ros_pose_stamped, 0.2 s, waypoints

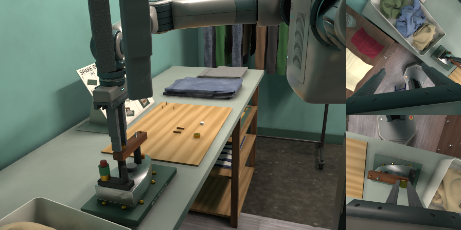R 577 68 179, 0 0 -100, 20 98 0, 24. L 444 480 470, 0 0 -100, 50 -86 0, 128. Base. Camera 338 871 565, 11 -93 -35, -99 -10 -4
right_pose: {position: {x: 0.5768, y: 0.0676, z: 0.1788}, orientation: {x: -0.098, y: -0.995, z: 0.002, w: 0.002}}
right_gripper: {position: 0.0245}
left_pose: {position: {x: 0.4436, y: 0.4798, z: 0.4705}, orientation: {x: 0.966, y: 0.260, z: -0.001, w: 0.001}}
left_gripper: {position: 0.1280}
base: {forward: 0.0000, left: 0.0000, turn_left: 0.000}

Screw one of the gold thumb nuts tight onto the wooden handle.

right_pose: {position: {x: 0.5774, y: 0.0695, z: 0.1788}, orientation: {x: -0.389, y: -0.921, z: 0.000, w: -0.002}}
right_gripper: {position: 0.0193}
left_pose: {position: {x: 0.4436, y: 0.4802, z: 0.4701}, orientation: {x: 0.966, y: 0.260, z: -0.001, w: 0.001}}
